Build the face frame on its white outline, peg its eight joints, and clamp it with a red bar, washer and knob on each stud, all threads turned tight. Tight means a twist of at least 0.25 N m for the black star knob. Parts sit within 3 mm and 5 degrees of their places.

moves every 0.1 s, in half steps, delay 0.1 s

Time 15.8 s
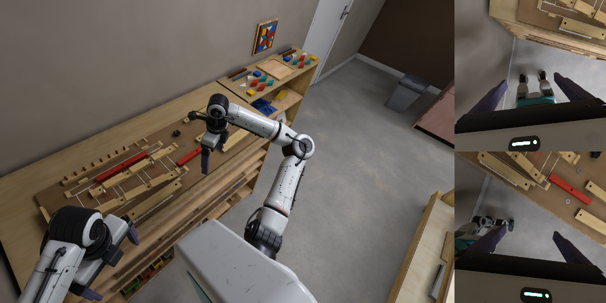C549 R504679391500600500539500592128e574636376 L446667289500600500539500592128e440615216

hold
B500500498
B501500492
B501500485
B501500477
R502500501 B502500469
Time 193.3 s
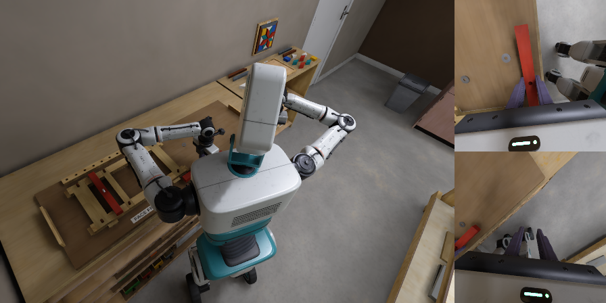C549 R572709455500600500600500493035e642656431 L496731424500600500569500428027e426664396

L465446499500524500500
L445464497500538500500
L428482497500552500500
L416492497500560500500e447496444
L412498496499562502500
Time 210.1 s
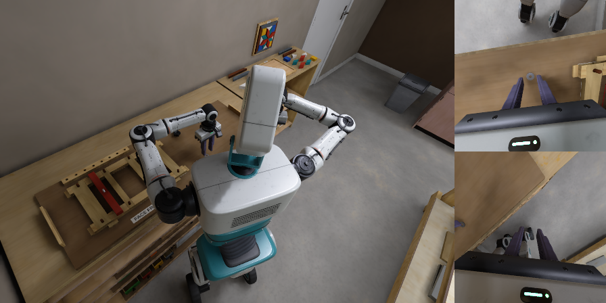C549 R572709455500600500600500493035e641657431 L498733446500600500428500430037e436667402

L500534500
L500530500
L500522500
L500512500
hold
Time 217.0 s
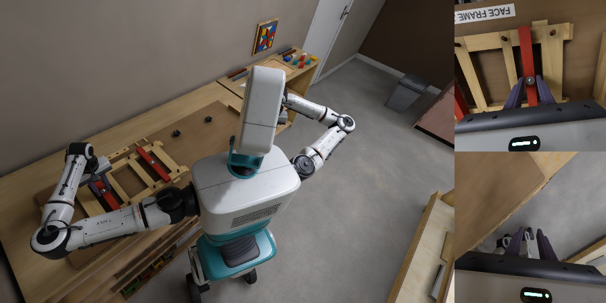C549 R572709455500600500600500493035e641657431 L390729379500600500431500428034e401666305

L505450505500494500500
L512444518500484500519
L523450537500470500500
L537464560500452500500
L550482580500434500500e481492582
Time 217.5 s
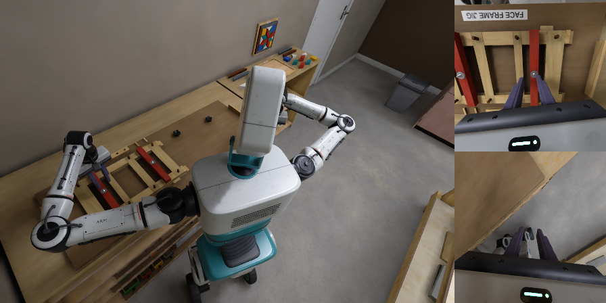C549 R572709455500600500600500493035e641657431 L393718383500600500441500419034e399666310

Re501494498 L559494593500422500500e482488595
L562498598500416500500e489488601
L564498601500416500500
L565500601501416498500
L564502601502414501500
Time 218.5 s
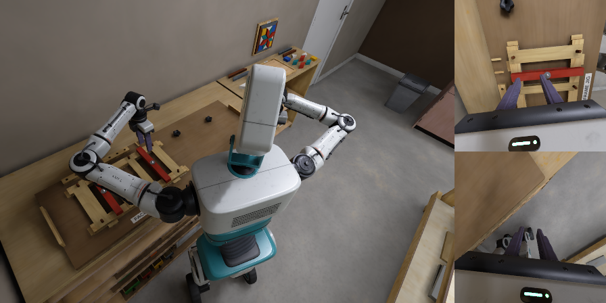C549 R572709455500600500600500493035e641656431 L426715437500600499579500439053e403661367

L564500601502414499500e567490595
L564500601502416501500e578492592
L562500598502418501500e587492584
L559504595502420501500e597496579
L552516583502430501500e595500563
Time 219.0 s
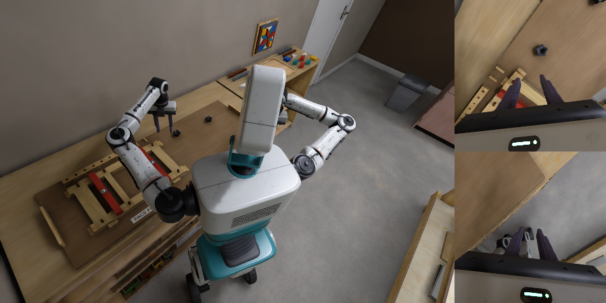C549 R572709455500600500600500493035e641657431 L444715464500600499599500515053e424659393

L540532565502446501500
L523546544502464501500
L511554522502482501500
L502550509502494501500
L499536502
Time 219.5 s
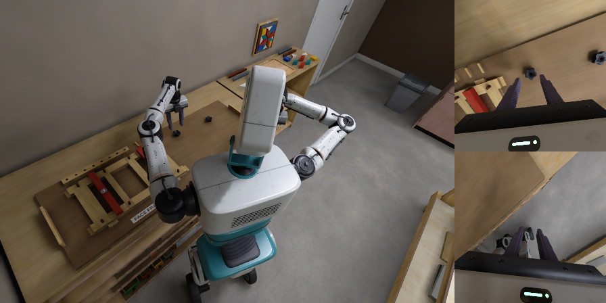C549 R572709455500600500600500493035e641657431 L454726480500600499583500556053e444664406

L500520500
hold
hold
L498500499
hold
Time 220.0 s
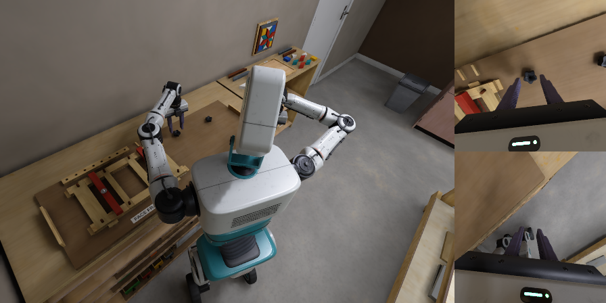C549 R572709455500600500600500493035e641657431 L454730480500600500583500556053e443665406

L500500500
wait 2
L500510500
L499520502
L499530502
L502534501
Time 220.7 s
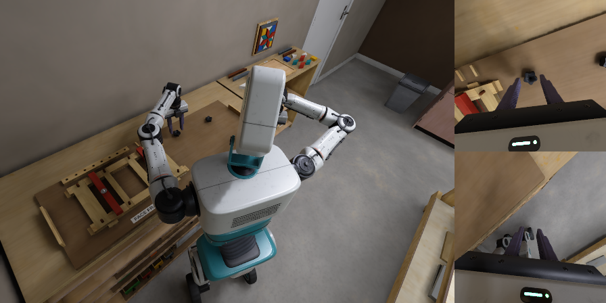C549 R572709455500600500600500493035e641657431 L454732480500600500583500556053e443666406

L500530500
L500522500
L500512500
hold
hold
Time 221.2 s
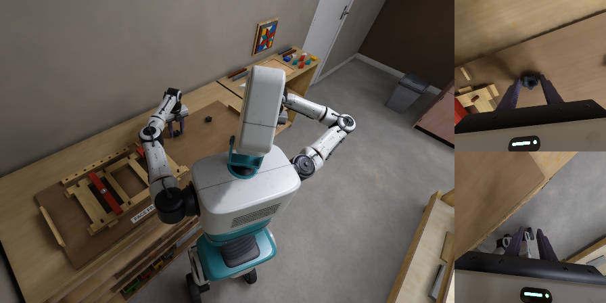C549 R572709455500600500600500493035e641657431 L454739480500600500583500556053e443670406

L500500500500500500460
L500502500500500500460
L500502500500500500460
L500500500500500500460
L500500500500500500490
L500500500500500500490
L500500500500500500490
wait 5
L500490500
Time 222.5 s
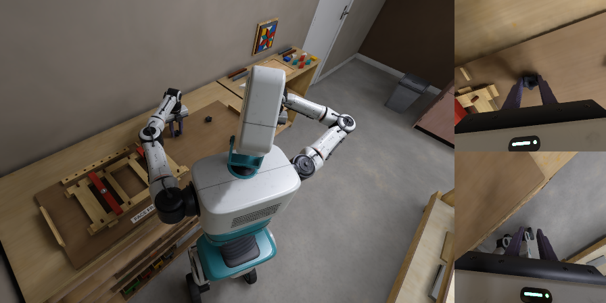C549 R572709455500600500600500493035e641657431 L454739480500600500583500556038e443670406

L500476500
L500454500
L500438500
L500432500
L500436500e508462500
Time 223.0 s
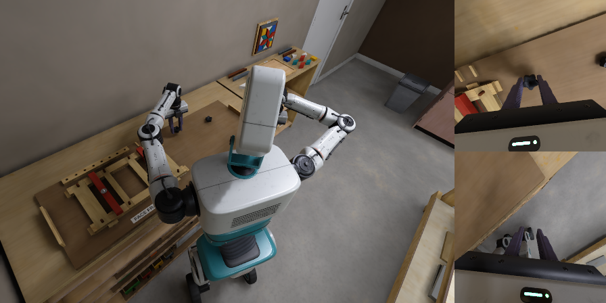C549 R572709455500600500600500493035e641657431 L454728480500600500583500556038e443664406

L500452500e505468497
L500470500
L500486500
hold
hold
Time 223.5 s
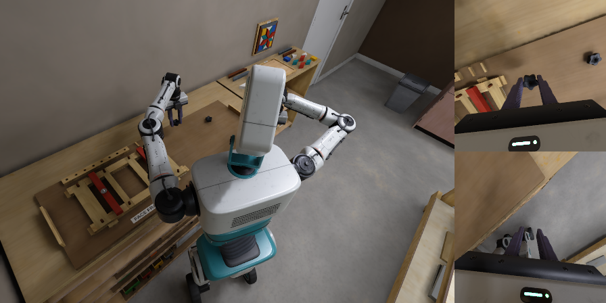C549 R572709455500600500600500493035e641656431 L454718480500600500583500556038e445659406

hold
B500500503
B500500512
B500500526
B500500539
R496500499 L496500499 B500500550
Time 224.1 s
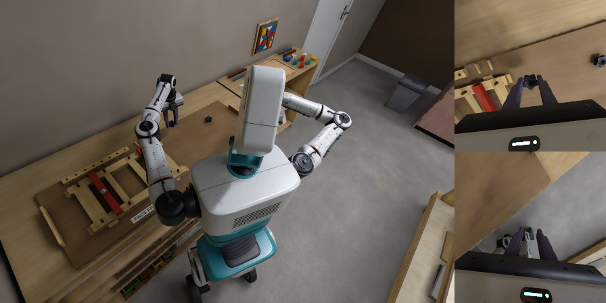C549 R566709457500600500600500498035e638656435 L447718475500600500579500561038e442659402

B500500559
R498500499 L499500498 B500500566
B500500571
B500500573
B500500572
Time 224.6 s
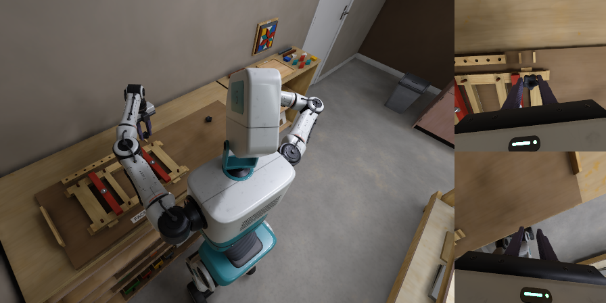C549 R537709461500600500597500523035e614656457 L417718450500600500562500578038e431659379

B500500569
B500500563
B500500555
B500500544
B500500533
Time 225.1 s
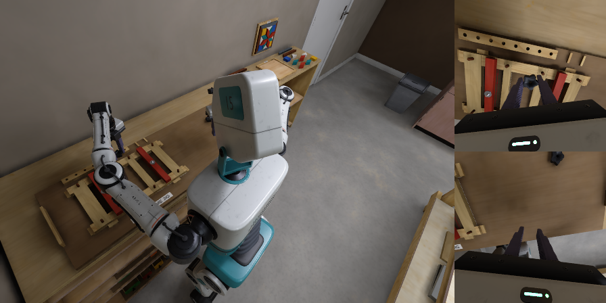C549 R508709458500600500589500546035e583656473 L395718418500600500541500591038e425659352

R501500502 L501500502 B500500520
hold
R504500501 L503500503
hold
R500500500
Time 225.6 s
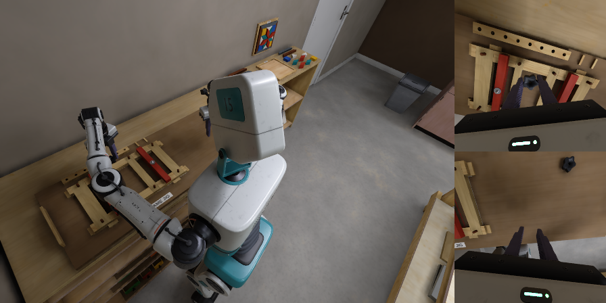C549 R503709457500600500587500550035e575656476 L392718412500600500537500593038e425659345

hold
hold
hold
L499500487500492500500
L499502473500480500500
L497506449500464500500
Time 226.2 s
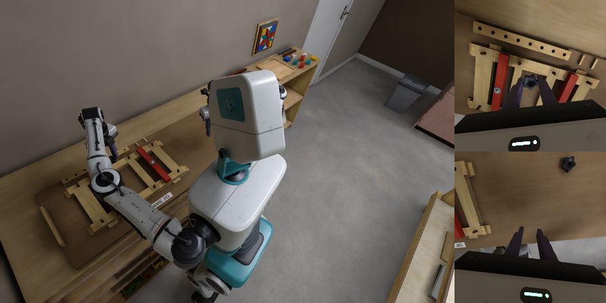C549 R503709457500600500587500550035e574656476 L392719410500600500532500595038e423660341

L494508430501450498500
L493508411501438498500
L496508403499430498500e468506398
L497510412499434498500e479504411
L497510427498446499500e487506426
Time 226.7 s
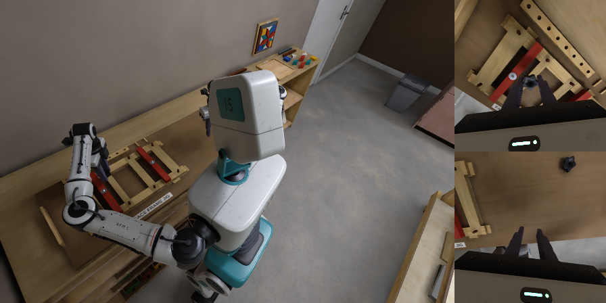C549 R503709457500600500587500550035e574657476 L390721390500600500485500599038e414662319

L497510451498464499500
L499510473500480500500
L501508490
L501504498500498500500
hold
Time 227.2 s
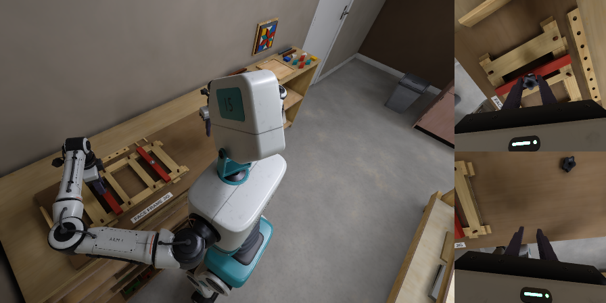C549 R503709457500600500587500550035e574656476 L390723378500600500456500590038e412663307

L500500500
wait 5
L499502502
L499504504
L501508504
L501508504
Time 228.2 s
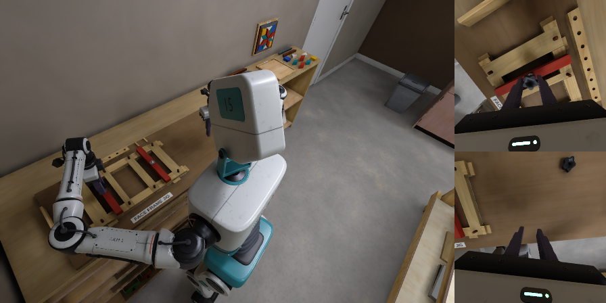C549 R503709457500600500587500550035e574656476 L390724379500600500456500590038e412664308

L499508502
L500508500
L500510500
L500510500
L500508500
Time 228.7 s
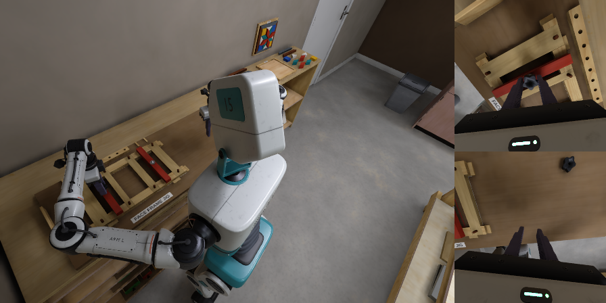C549 R503709457500600500587500550035e574656476 L390727379500600500456500590038e412665308

hold
hold
R499504512500500500518
R496510528500502500500
R494518550
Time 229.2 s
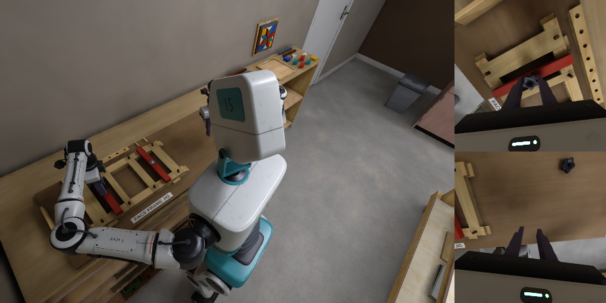C549 R503710460500600500587500550035e575657476 L390727379500600500456500590038e412665308

R493526571500504500500
R492532589
R491536599500504500500
R490536603502506501500
R488536605502506501500
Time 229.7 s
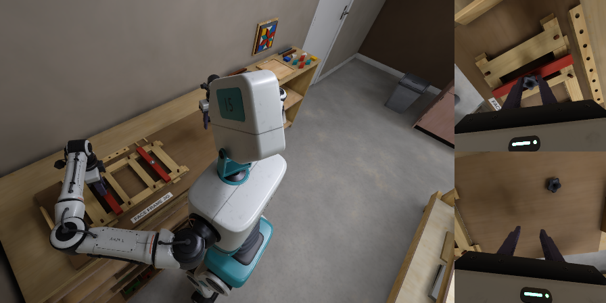C549 R501718481500600499588501547053e575660476 L390727379500600500456500590038e412665308

R487538606502506501500
R488538605502504501500
R491534593502504501500
R491528578502504501500e463498504
R492518558
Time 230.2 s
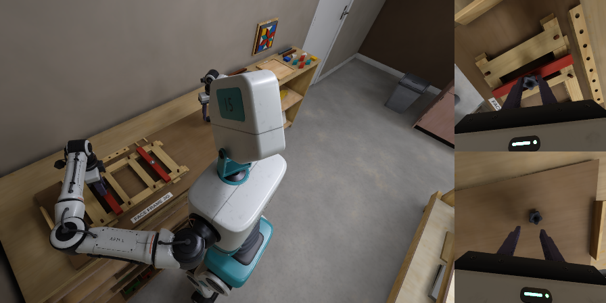C549 R498728508500600498591500542053e568662478 L390727379500600500456500590038e412665308

R494510536
R496506515
hold
R498498501502502501500
R500500500
